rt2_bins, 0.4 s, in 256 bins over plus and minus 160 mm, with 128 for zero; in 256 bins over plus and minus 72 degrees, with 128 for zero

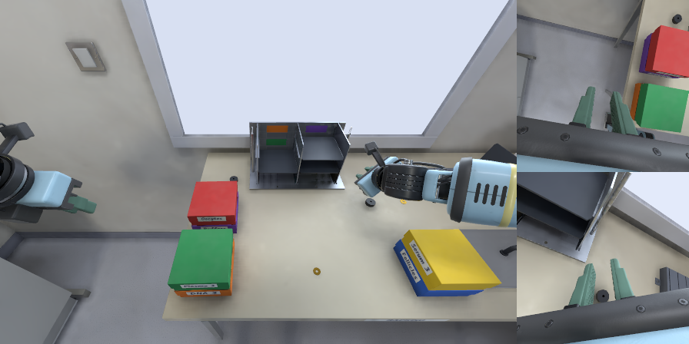R 611 -331 141, 76 -10 -64, 36 -75 55, 24. L 394 343 267, 38 0 -93, -2 -100 0, 24. Base. Head 0 44. Camera 155 0 591, 72 0 -69, 0 -100 0

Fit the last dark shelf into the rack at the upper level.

0 113 58 148 148 158 103 200 128 128 128 128 128 128 200 128 128 128 128 128
